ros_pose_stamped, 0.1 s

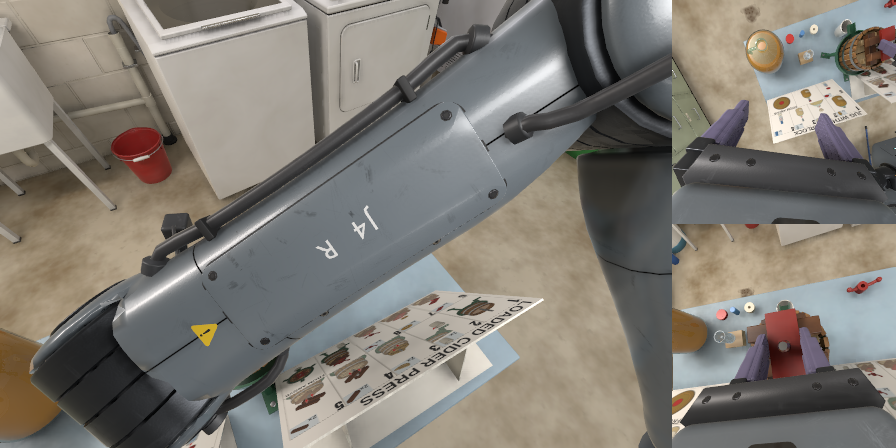R 480 35 291, 59 0 -81, 0 -100 0, 44. L 434 442 563, 18 -11 -98, -48 -88 1, 94. Base. Head -29 53. Camera 225 -35 706, 53 -29 -80, -48 -88 0
right_pose: {position: {x: 0.4796, y: 0.0348, z: 0.2910}, orientation: {x: -0.951, y: 0.000, z: -0.309, w: 0.000}}
right_gripper: {position: 0.0438}
left_pose: {position: {x: 0.4343, y: 0.4422, z: 0.5631}, orientation: {x: 0.964, y: -0.243, z: 0.103, w: 0.033}}
left_gripper: {position: 0.0940}
base: {forward: 0.0000, left: 0.0000, turn_left: 0.000}
head: {pan: -0.499, tilt: 0.925}

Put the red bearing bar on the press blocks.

right_pose: {position: {x: 0.4791, y: 0.0347, z: 0.2904}, orientation: {x: -0.951, y: 0.000, z: -0.309, w: 0.000}}
right_gripper: {position: 0.0594}
base: {forward: 0.0000, left: -0.0002, turn_left: 0.000}
head: {pan: -0.497, tilt: 0.925}
